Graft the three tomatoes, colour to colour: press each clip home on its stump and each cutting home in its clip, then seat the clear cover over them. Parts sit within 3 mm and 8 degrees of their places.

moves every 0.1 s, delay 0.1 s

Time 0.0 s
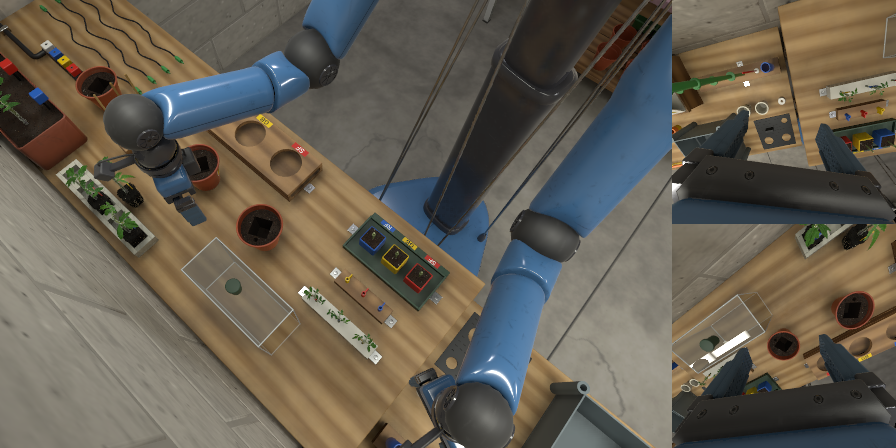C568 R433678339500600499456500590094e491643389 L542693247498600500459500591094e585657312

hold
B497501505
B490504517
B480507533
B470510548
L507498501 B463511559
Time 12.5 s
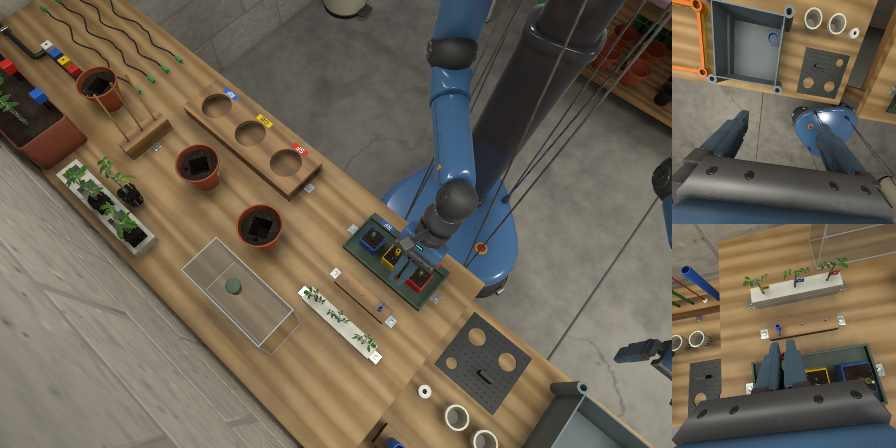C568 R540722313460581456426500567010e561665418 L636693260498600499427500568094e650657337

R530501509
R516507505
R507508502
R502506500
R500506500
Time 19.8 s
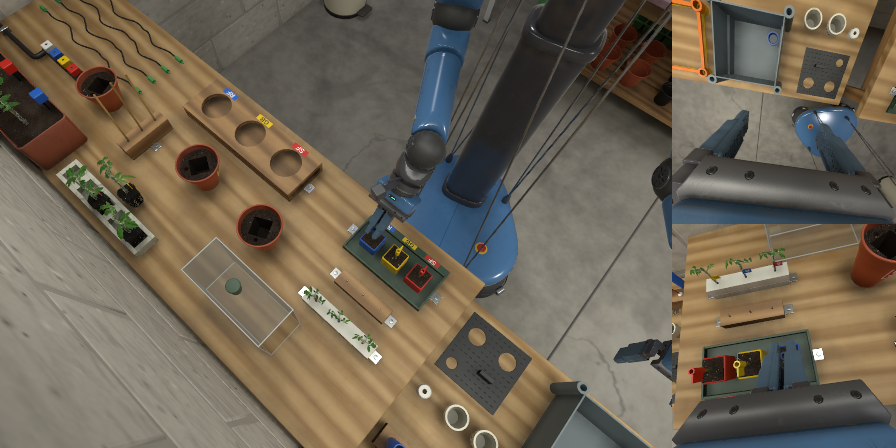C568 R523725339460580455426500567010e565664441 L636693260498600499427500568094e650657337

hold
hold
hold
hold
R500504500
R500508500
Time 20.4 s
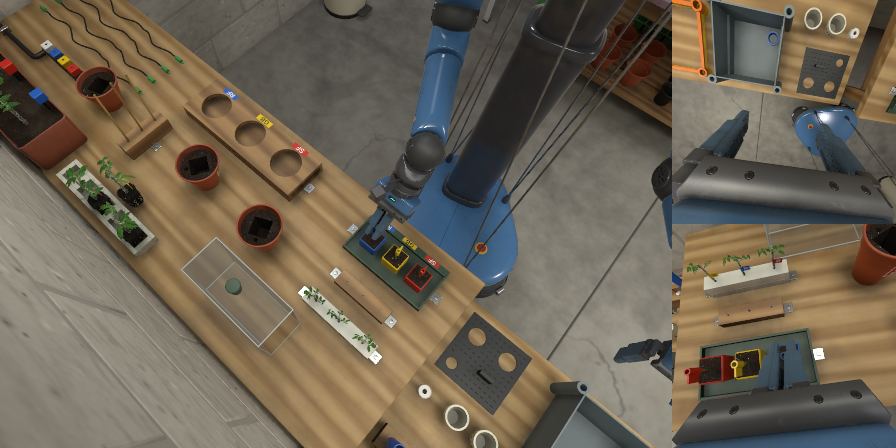C568 R523726339460580455426500567010e565664441 L636693260498600499427500568094e650657337

R500509500
R500510500
R500511500
hold
hold
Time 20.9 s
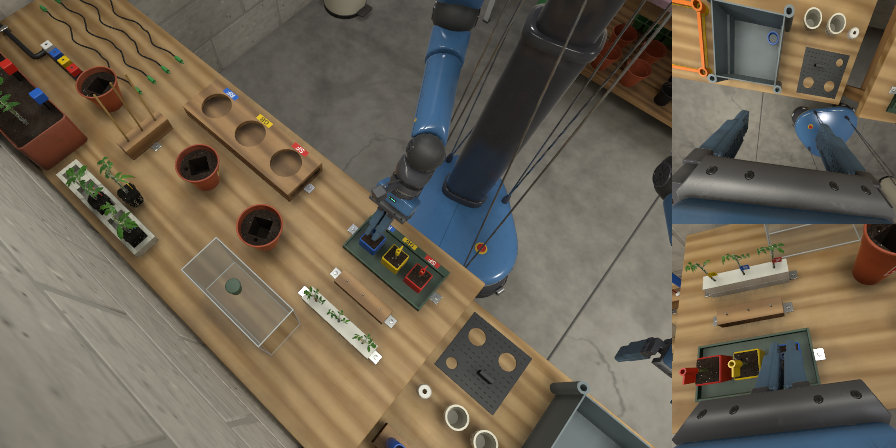C568 R523728339459579454426500567010e565664441 L636693261498600499427500568094e650656337

R500506500502500499515
R500502500
R500501500
R499499499500500499500
hold
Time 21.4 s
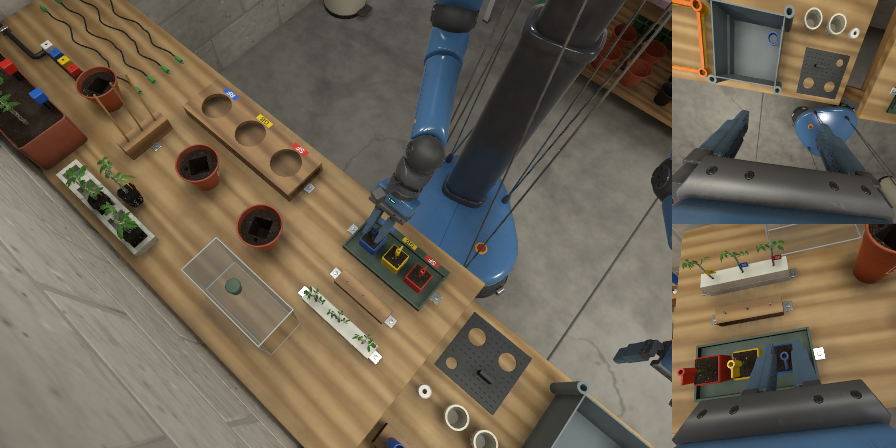C568 R523728338460580456426500567025e565665441 L636693260498600499427500568094e650657337

hold
hold
hold
R500500500
hold
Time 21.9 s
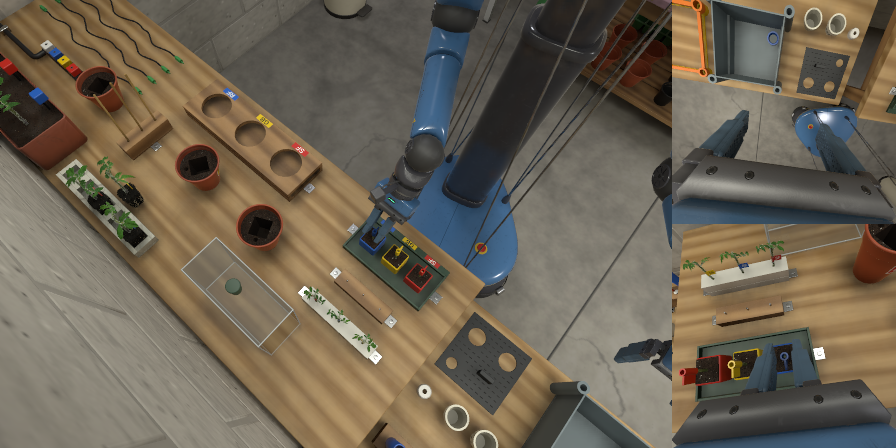C568 R523728339460580456426500567025e565664441 L636693260498600499427500568094e650657337

hold
R500486500499500501500
R500471499
R501460495498500502500
R501455490496500503488
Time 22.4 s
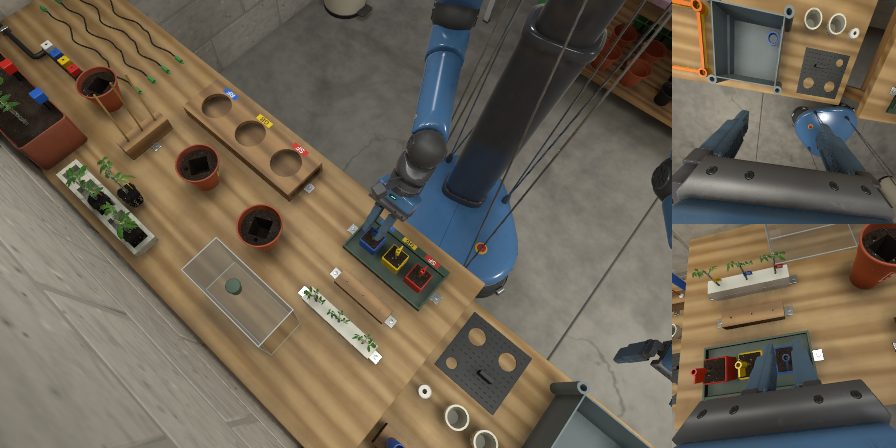C568 R523719338459579455426500567025e565664442 L636693260498600499427500568094e650657337

R502460481496500504500
R503470471496500504500
R505486462496500503500
R505502456496500503500
R504515454496500504500
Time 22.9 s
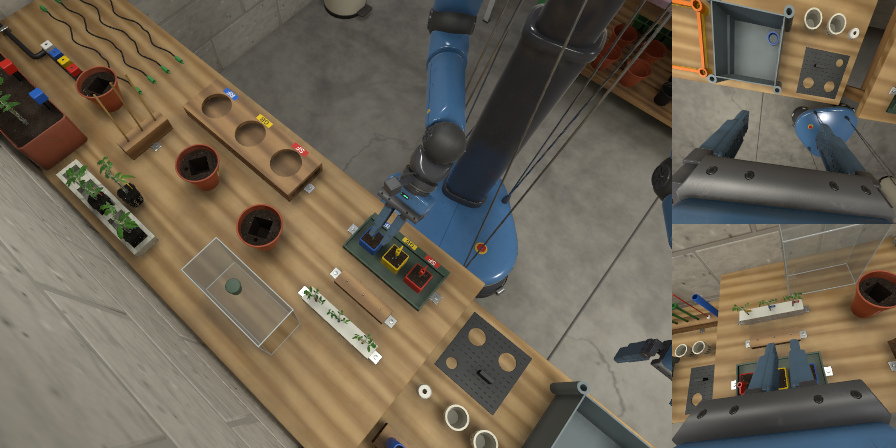C568 R524704323454573449426500567013e562666430 L636693260498600499427500568094e650657337

R504522456496500504500
R503527459496500504500
R501530461495500504500
R500532462495500503500
R498532465496499503500
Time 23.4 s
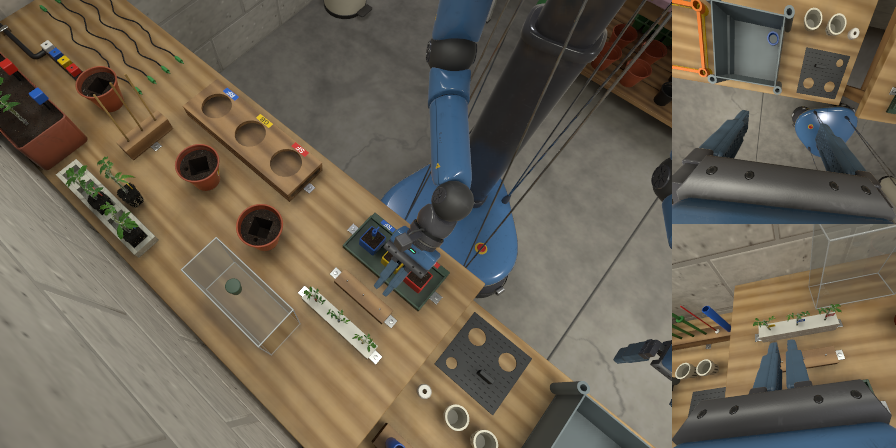C568 R526718300448564444426500568013e560664409 L636693260498600499427500568094e650657337

R495528471497499503500
R494522478497500502500
R495512488
R498504498
hold
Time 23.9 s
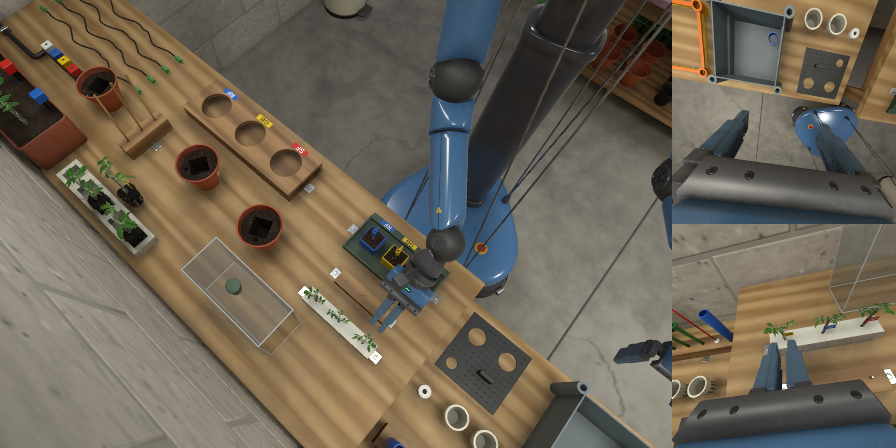C568 R523729287446559441426500567013e559660395 L636693260498600499427500568094e650657337

hold
hold
hold
R494508492500500503500
R488516485500500505500
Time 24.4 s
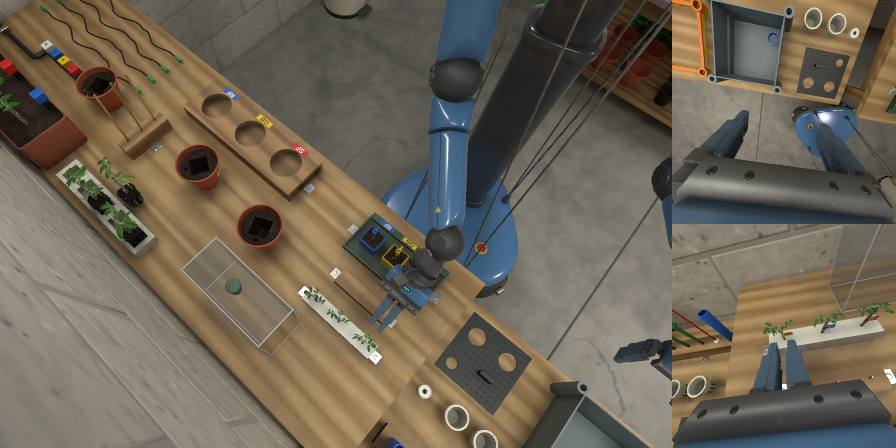C568 R523730287446559441426500567013e559659392 L636693260498600499427500568094e650657337

R488515485
R491510489
R494505493
R497502498
hold
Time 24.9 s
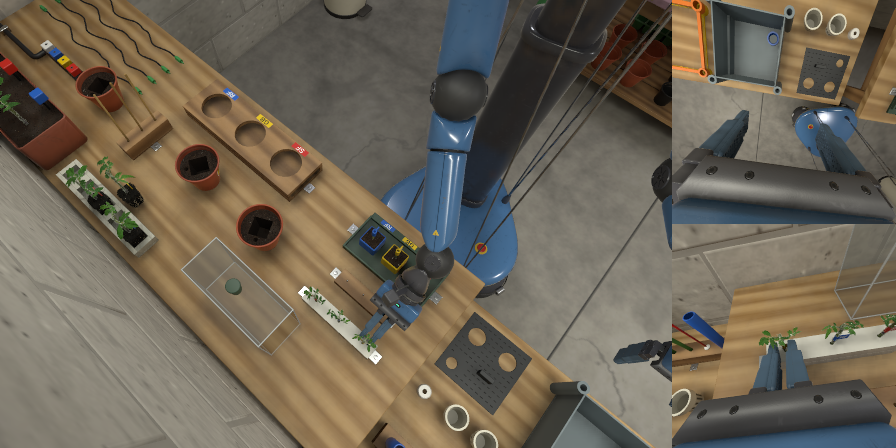C568 R518736281443557441426497567013e557653378 L636693260498600499427500568094e650657337

hold
R500500500500500500488
hold
hold
hold
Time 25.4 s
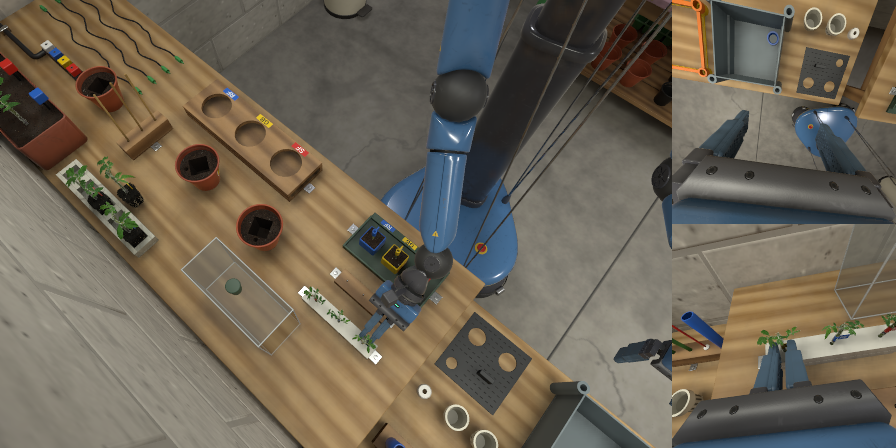C568 R518736281443557441426497567003e557652378 L636693260498600499427500568094e650657337

hold
hold
R501487500
R502475502
R506472512
R510473523
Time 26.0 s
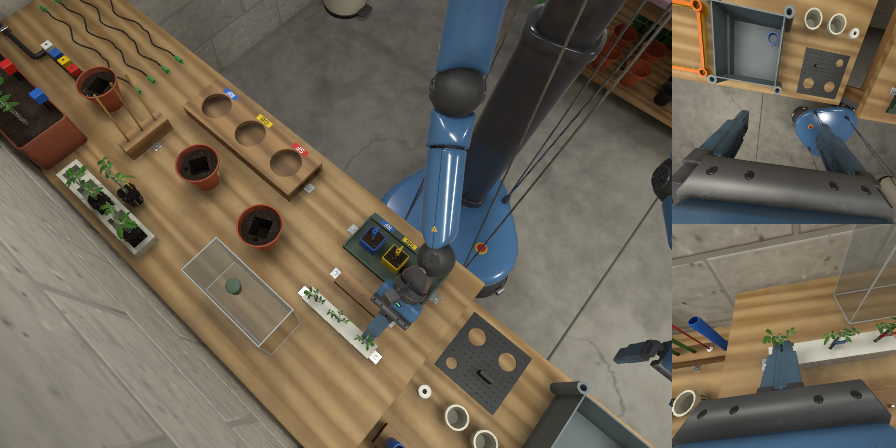C568 R518729282444557441426497567002e558658389 L636693260498600499427499568094e650657337

R514476535500500499500
R517479542
R518483545
R518486546500500499500
R518489547
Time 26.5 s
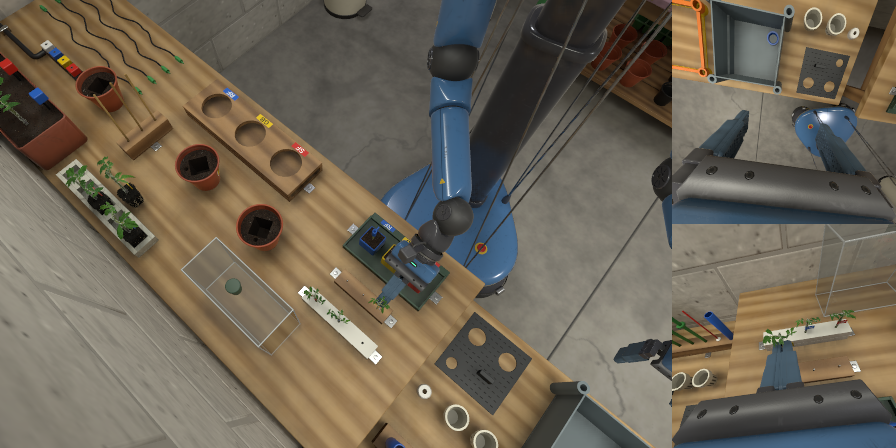C568 R527717303445558441426498567002e561666418 L636693260498600499427500568094e650657337

R518491548
R518493545499501499500
R516496541
R511502530
R506507516500500500500
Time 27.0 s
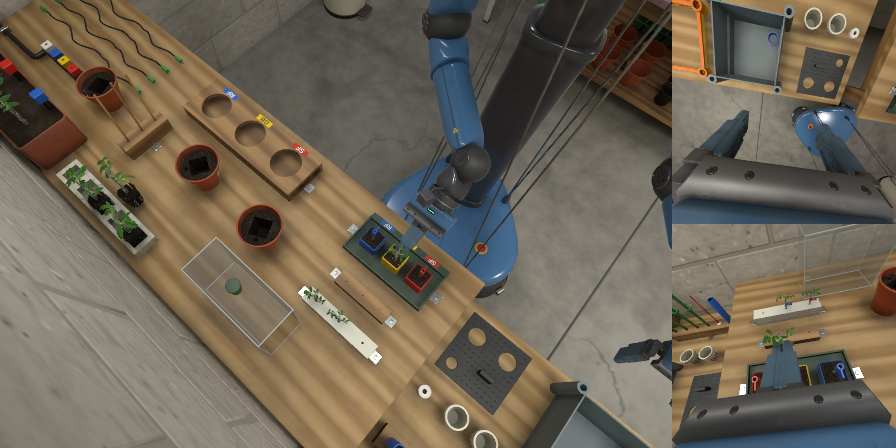C568 R537714328446559440426500567002e559665441 L636693261498600499427500568094e650657337

R503508506
R501507502
R500506500
R500506500
hold
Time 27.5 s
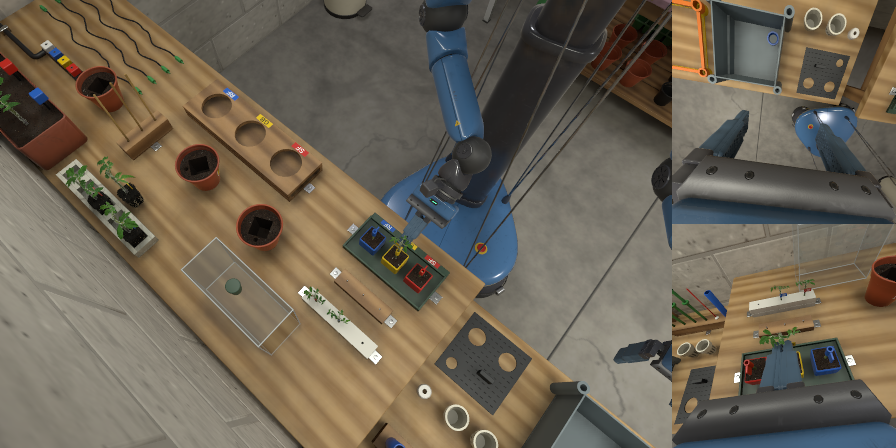C568 R538717329446559440426500567002e559664442 L636693260498600499427500568094e650657337

hold
hold
R500505499
R500509500
R500511500
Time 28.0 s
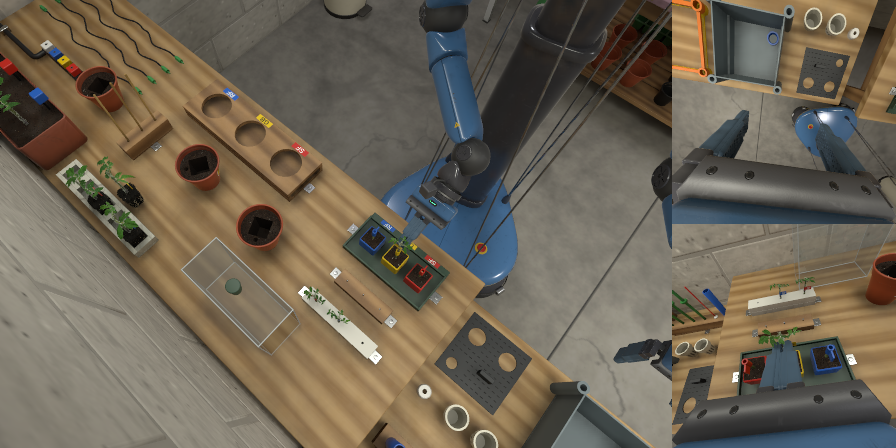C568 R538719329445558440426500567002e559664441 L636693260498600499427500568094e650657337

R500515501
R499515501
R498514500
hold
hold
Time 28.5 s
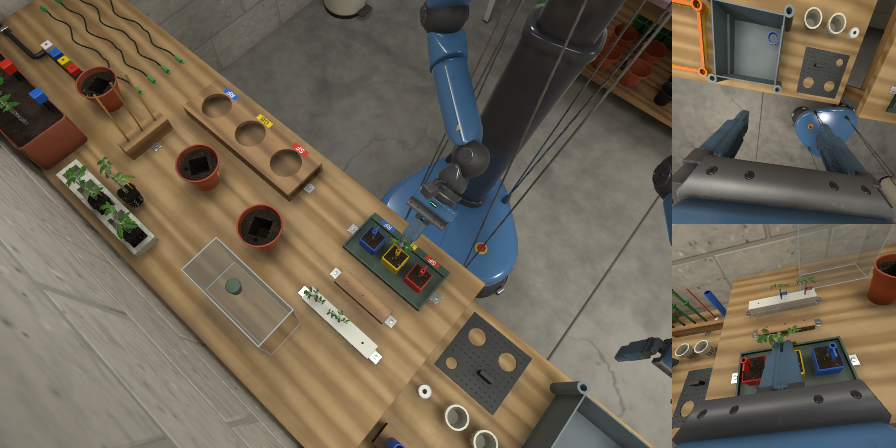C568 R538720329444556439426500567003e559664440 L636693261498600499427500568094e650657337

R499507501504500497510
R499503501
R499502500
R499502500
hold
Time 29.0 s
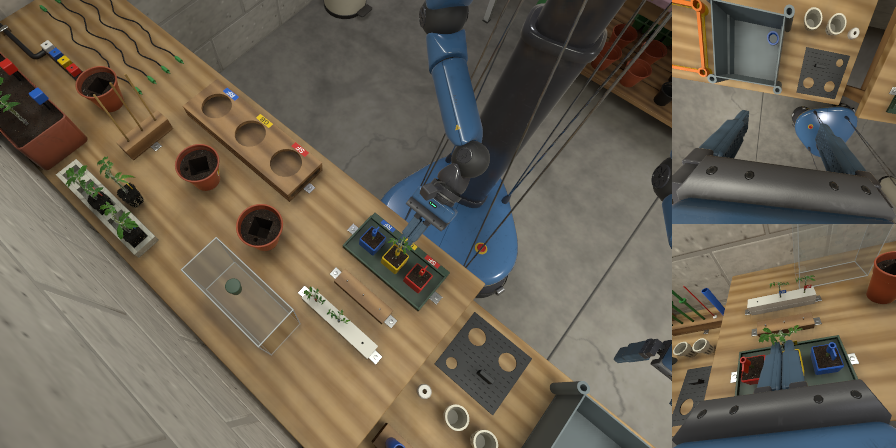C568 R538720329445559440426500567012e559665441 L636693260498600499427500568094e650657337

hold
hold
hold
hold
R505493507
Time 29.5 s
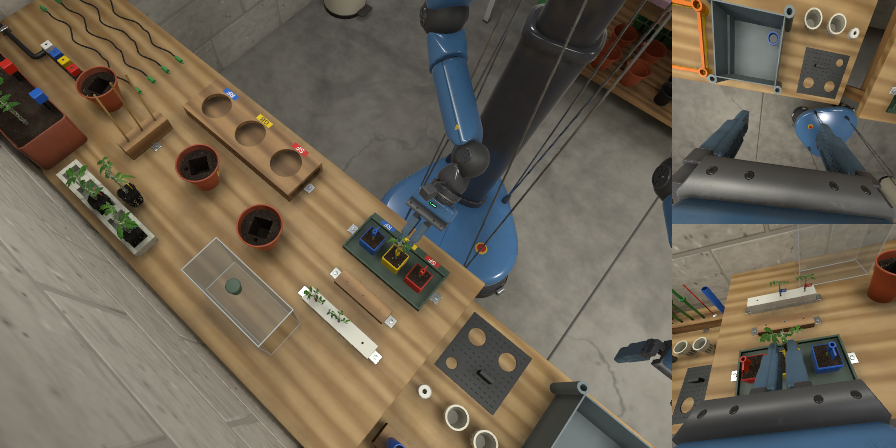C568 R538720329446559440426500567012e559665441 L636693260498600499427500568094e650657337

R512485515
R511476514
R507468509
R501458505
R494452501500500499500
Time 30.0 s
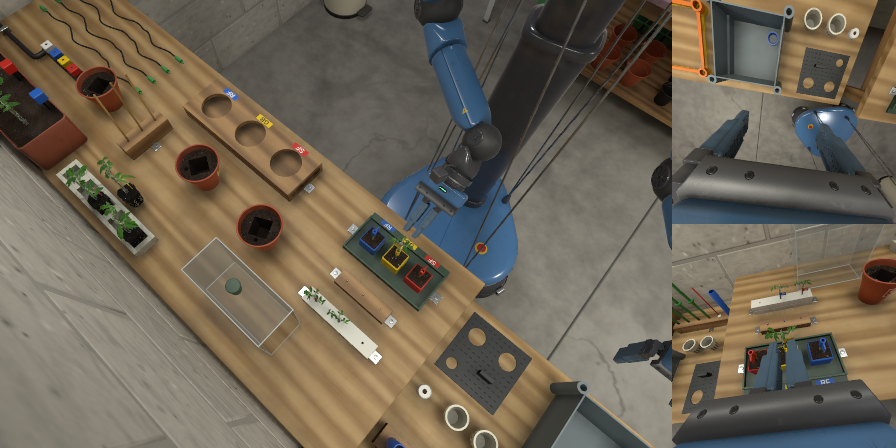C568 R543708335446560441426500567013e556663448 L636693261498600499427500568094e650657337

R482454494
R471460486501500500500
R462474480
R456489476
R455504475500500500500
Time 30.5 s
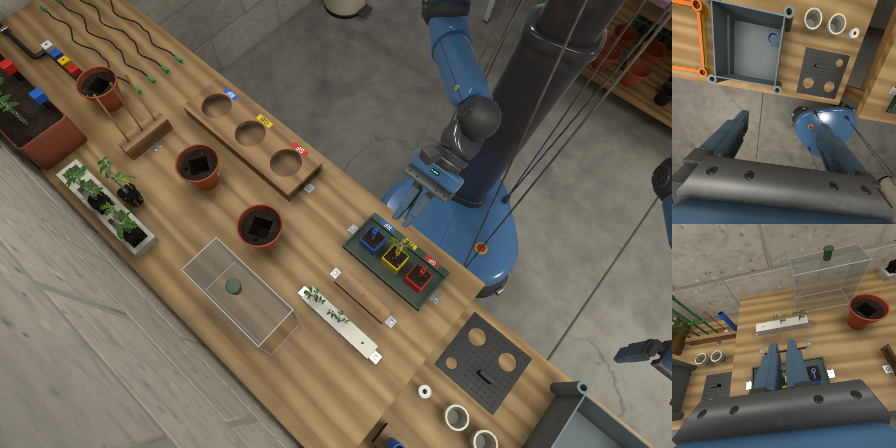C568 R528688329447561441426500567013e562665440 L636693260498600499427500568094e650657337

R456516475
R460526477501500500500
R464533479
R470540482500500499500
R475546485500500499500
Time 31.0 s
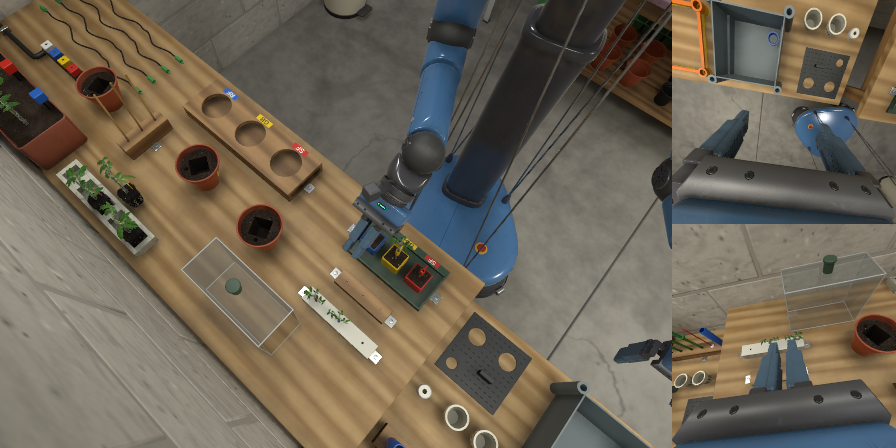C568 R506700315447562442426500567013e561666425 L636693260498600499427500568094e650657337

R481550489
R487551492
R493546496501500499500
R499538499
R501523500
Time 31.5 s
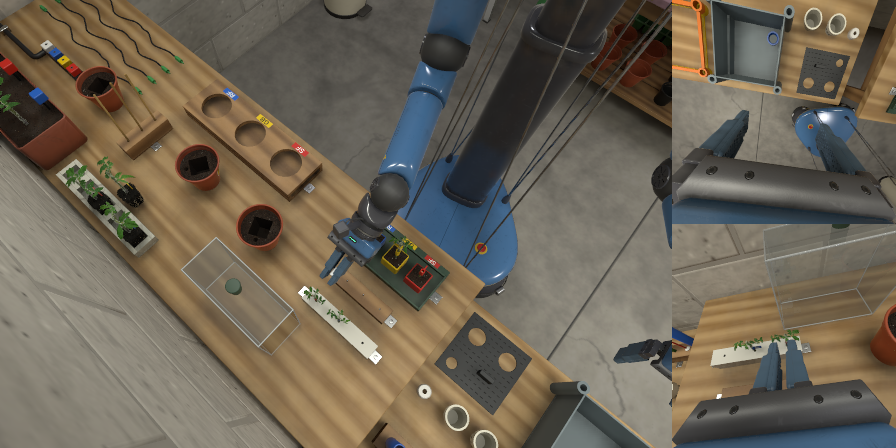C568 R497725311448563442426500567013e557665415 L636693260498600499427500568094e650657337

hold
hold
hold
hold
R493508494498500498500
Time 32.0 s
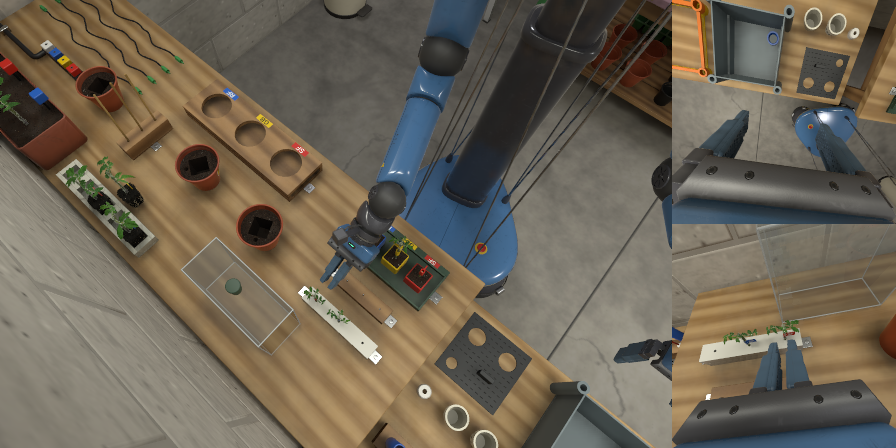C568 R497729311448563442426500567013e556665414 L636693260498600499427500568094e650657337

R486516488497500496500
R486515487498500497500
R490511489499500499500
R495506494
R498502498
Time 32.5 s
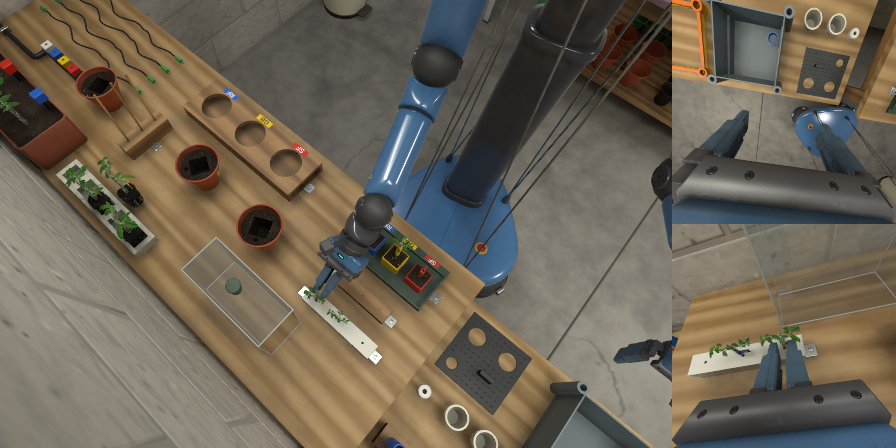C568 R491735305450563440426505567013e551663405 L636693260498600499427500568094e650657337

R500500500
hold
hold
R500501500500500500488
hold
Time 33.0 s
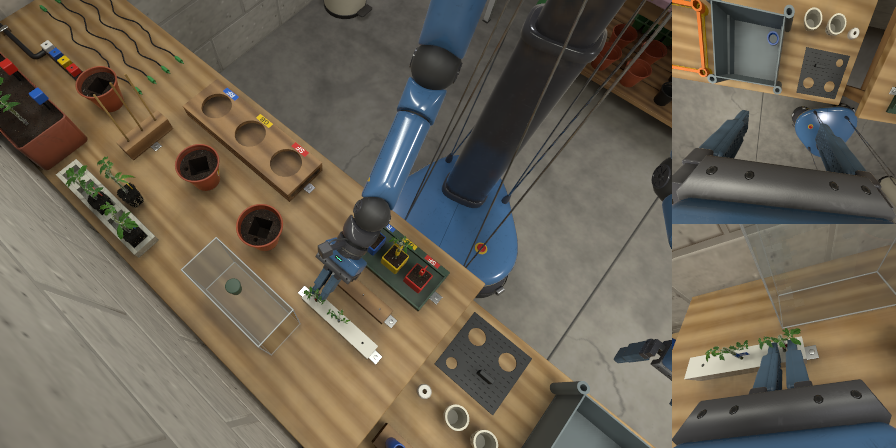C568 R491735305450563440426505567013e551663404 L636693260498600499427500568094e650657337

hold
hold
hold
hold
R500487501
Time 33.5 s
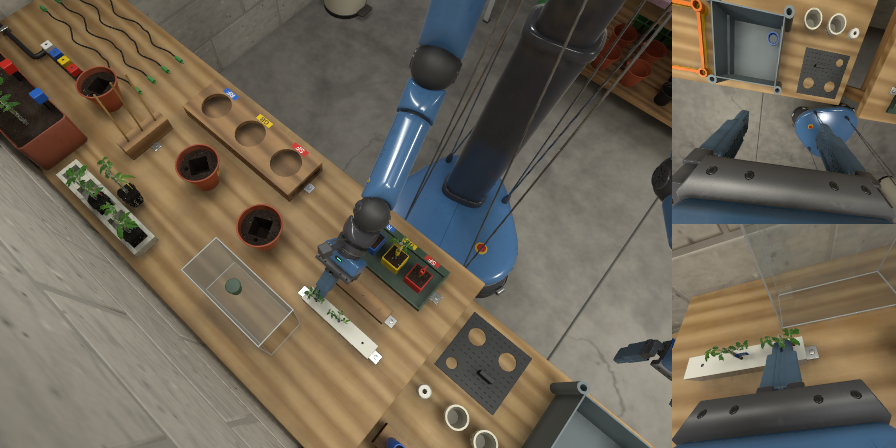C568 R491736305450563440426505567002e551663404 L636693260498600499427500568094e650657337

R502475501
R512469503
R525468506501500501500
R536470508
R542474509
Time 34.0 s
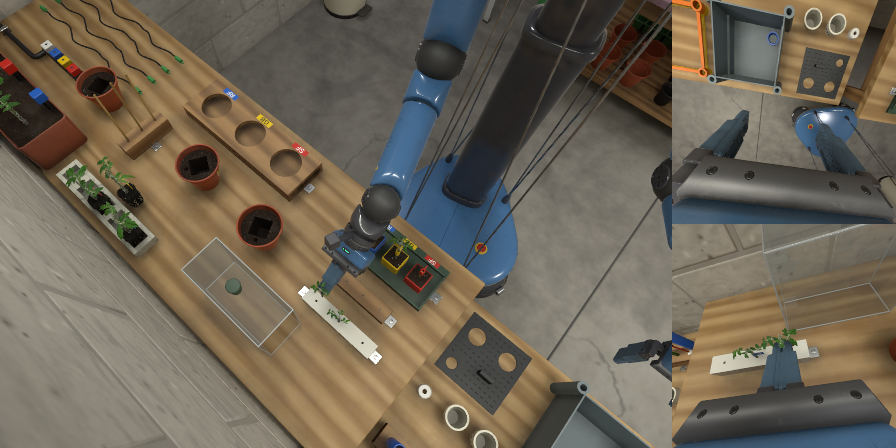C568 R499722307450563441426504567002e557665415 L636693260498600499427500568094e650657337

R545477510500500501500
R547480510
R548483510501500501500
R549486510
R550489510500500501500
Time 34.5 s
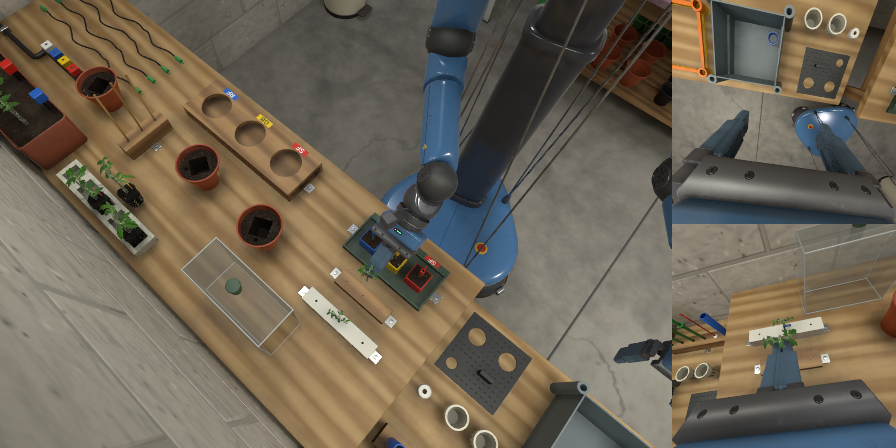C568 R525710312449563442426502567002e561666427 L636693260498600499427500568094e650657337

R550493510500500501500
R547502510501500501500
R542510508
R527517504
R512521501
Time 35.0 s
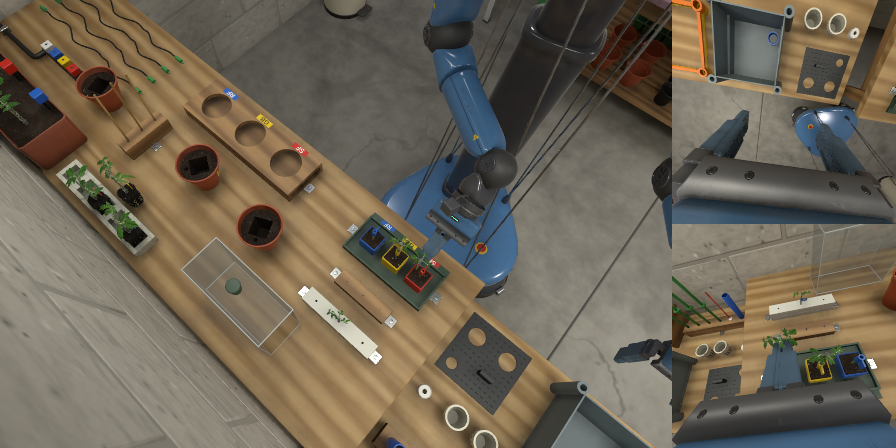C568 R550710318448563442426500567002e560666429 L636693260498600499427500568094e650657337

R504516500500500500500
R501509501
R500506501
R500505500
R500503500
